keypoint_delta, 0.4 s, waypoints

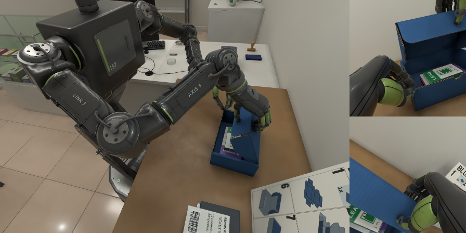R 211 416 370, 3 100 -1, 93 -3 -36, 39, tips 15 17 124, 21 71 125, 4 72 125, -12 70 122, -27 70 110. L 186 524 552, 13 79 -59, -87 38 32, 0, tips 17 -42 123, 21 -55 125, 4 -56 124, -13 -58 122, -27 -60 110. Base. Camera 609, -4 72 69, 100 6 0

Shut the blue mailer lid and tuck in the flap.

R467518511542504484532487488t500503500i500498500m500498500r500499500l500497500 L501508499497502502497502502t499497499i500502499m500501501r500503500l500502500 B500500500
